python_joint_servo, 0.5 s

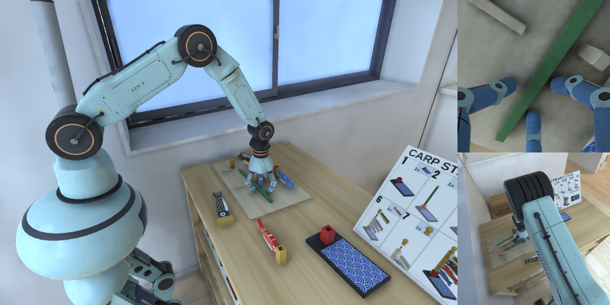R joints -1 50 94 0 29 -2, 513 8 23, 0 0 -100, 100 5 0, 43, tips 0 -30 147, 26 15 147, -26 15 147. Torso joints 292. Base. Camera 140 -685 606, 30 83 -47, 93 -37 -7
arm.servo_j([-0.013, 0.879, 1.646, 0.004, 0.498, -0.043])
arm.gripper.move(0.043)
arm.move_thumb(0.000, -0.030, 0.147)
arm.move_index(0.026, 0.015, 0.147)
arm.move_middle(-0.026, 0.015, 0.147)
torso.move(0.292)
base.move(0.000, 0.000, 0.000)

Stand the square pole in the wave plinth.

arm.gripper.move(0.032)
arm.move_thumb(0.000, -0.024, 0.147)
arm.move_index(0.022, 0.012, 0.147)
arm.move_middle(-0.021, 0.012, 0.147)
